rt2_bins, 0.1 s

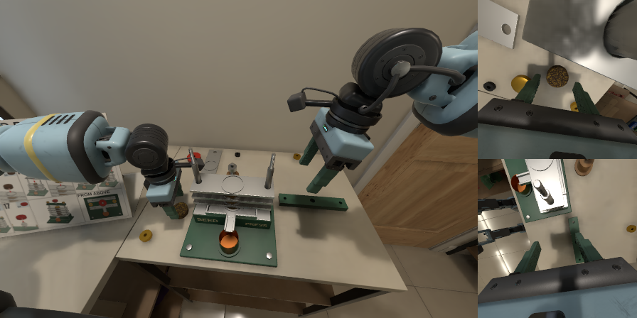R 445 -122 201, 0 17 -99, 100 0 0, 68. L 438 208 48, 1 0 -100, -99 -17 0, 64. Base. Head 5 42. Camera 200 8 450, 74 7 -67, 9 -100 0

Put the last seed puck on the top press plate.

0 128 128 128 128 128 128 96 128 128 125 128 128 127 106 128 128 128 128 128
